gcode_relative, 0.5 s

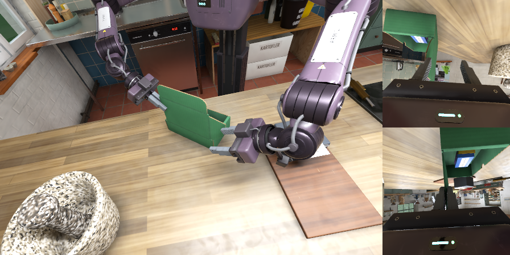R 553 9 144, 2 84 -54, -100 2 0, 5. L 603 248 142, -1 -84 -54, 100 -1 0, 64. Base. Camera 874 376 566, -50 -41 -76, -51 85 -13

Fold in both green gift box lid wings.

T1 G91 G1 X-0.1 Y0.8 Z0.0 A0.0 B0.0 C0.0 S0.0
T2 G91 G1 X-33.8 Y-23.1 Z0.3 A0.0 B0.1 C0.3 S63.8
